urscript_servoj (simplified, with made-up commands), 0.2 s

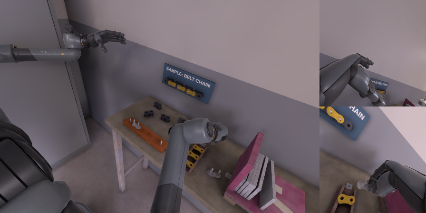R joints 1 47 0 112 12 -64 45, 589 -455 108, 29 -13 -95, 87 -38 32, 0, tips 18 38 123, 24 53 124, 6 54 125, -13 42 57. L joints 46 73 -47 97 8 27 139, 628 126 365, -3 -98 -19, -91 10 -39, 96, tips 17 13 122, 29 -106 123, 6 -107 125, -18 -107 121. Torso joints 647. Base. Camera 92 -439 568, 72 36 -60, 52 -85 10
right: servoj([0.0259, 0.8263, -0.0082, 1.9622, 0.2170, -1.1188, 0.7875])
right: rq_move(255)
right: set_thumb([0.018, 0.038, 0.123])
right: set_index([0.024, 0.053, 0.124])
right: set_middle([0.006, 0.054, 0.125])
right: set_ring([-0.013, 0.042, 0.057])
left: servoj([0.7972, 1.2712, -0.8279, 1.7004, 0.1439, 0.4750, 2.4248])
left: rq_move(0)
left: set_thumb([0.017, 0.013, 0.122])
left: set_index([0.029, -0.106, 0.123])
left: set_middle([0.006, -0.107, 0.125])
left: set_ring([-0.018, -0.107, 0.121])
set_torso([0.647])
set_base([0.000, 0.000, 0.0000])

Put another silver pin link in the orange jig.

right: servoj([-0.0205, 0.7368, -0.0376, 2.0022, 0.0063, -1.0906, 0.9092])
right: set_thumb([0.018, 0.048, 0.120])
right: set_index([0.024, 0.050, 0.123])
right: set_middle([0.006, 0.047, 0.122])
left: servoj([0.7969, 1.2709, -0.8276, 1.7015, 0.1437, 0.4730, 2.4243])
